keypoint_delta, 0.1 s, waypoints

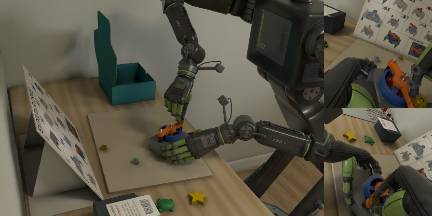R 90 622 1080, 0 100 -1, -44 0 -90, 5, tips 13 32 124, 16 60 125, 6 44 68, -9 40 60, -21 40 55. L 81 681 1025, -62 53 57, 68 0 73, 96, tips 17 17 121, 22 -111 121, 5 -110 125, -12 -103 122, -28 -104 103. Base. Camera 1529, 2 48 88, 100 -5 0

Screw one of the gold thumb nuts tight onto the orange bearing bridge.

R499500501498500496503500504t505514496i503484494m500500499r500500500l500500499 L499500499503501500501502502t498487503i497514504m500511501r501501500 B500501500
